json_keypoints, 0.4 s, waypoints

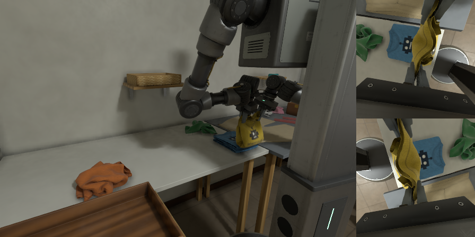R 327 -113 940, 24 20 -95, 94 21 28, 8. L 303 -1 946, 31 -17 -93, -94 -21 -27, 7. Base. Camera -476 591 1234, 91 -28 -29, -29 -96 0
{"right": {"points": [298.6, -137.0, 1054.2, 313.9, -115.8, 936.2, 339.8, -109.9, 943.9]}, "left": {"points": [266.1, 20.4, 1058.4, 290.7, -3.4, 942.6, 315.8, 2.3, 949.9]}, "base": [0.0, 0.0, 0.000]}

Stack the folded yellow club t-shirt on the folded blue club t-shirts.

{"right": {"points": [426.1, -85.8, 965.5, 427.7, -85.2, 844.8, 452.6, -79.6, 847.9]}, "left": {"points": [406.8, 45.6, 964.5, 412.9, 27.0, 845.5, 436.9, 32.4, 848.4]}}
